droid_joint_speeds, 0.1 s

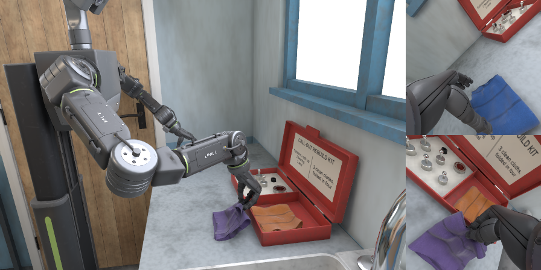R joints 40 43 -54 94 44 -76 41, 513 -223 81, -32 0 -95, 95 0 -32, 0, tips 15 36 105, 18 47 107, 4 42 107, -11 39 102, -23 39 92. L joints 11 76 -55 131 10 -55 76, 369 277 82, 0 0 -100, -100 -1 0, 81, tips 12 11 103, 18 -89 104, 3 -89 105, -11 -90 102, -23 -87 86. Torso joints 811. Base. Camera 348 -926 514, 8 96 -28, 99 -9 -5

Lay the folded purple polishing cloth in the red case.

[0.17, 0.01, -0.17, -0.09, 0.03, 0.12, 0.04, 1.00, 0.000, 0.000, 0.000, 0.000, 0.000, 0.000, 0.000, 0.000, 0.000, 0.000, 0.000, 0.000, 0.000, 0.000, 0.000, 0.00, 0.00, 0.00, 0.00, -0.01, 0.00, 0.00, 0.00, 0.000, 0.000, 0.000, 0.000, 0.000, 0.000, 0.000, 0.000, 0.000, 0.000, 0.000, 0.000, 0.000, 0.000, 0.000, 0.002, 0.000, 0.000, 0.00]
